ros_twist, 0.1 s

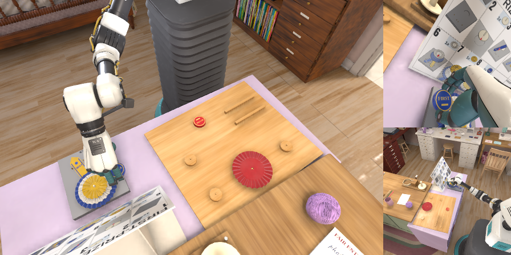R 545 -555 80, 1 -3 -100, 98 -19 2, 39, tips 15 17 124, 24 71 126, 6 72 125, -10 42 56, -22 42 51. Base. Camera 883 -484 693, -49 26 -84, 49 87 -2

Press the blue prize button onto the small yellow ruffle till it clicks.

twist: {linear: {x: -0.021, y: -0.189, z: -0.041}, angular: {x: 0.01, y: -0.02, z: -0.74}}
gripper: {position: 0.024}
thumb: {thumb_x: 0.000, thumb_y: 0.000, thumb_z: 0.000}
index: {index_x: 0.000, index_y: 0.000, index_z: 0.000}
middle: {middle_x: 0.000, middle_y: 0.000, middle_z: 0.000}
ring: {ring_x: 0.000, ring_y: 0.000, ring_z: 0.000}
little: {little_x: 0.000, little_y: 0.000, little_z: 0.000}
cmd_vel: {linear: {x: 0.000, y: 0.000}, angular: {z: 0.00}}
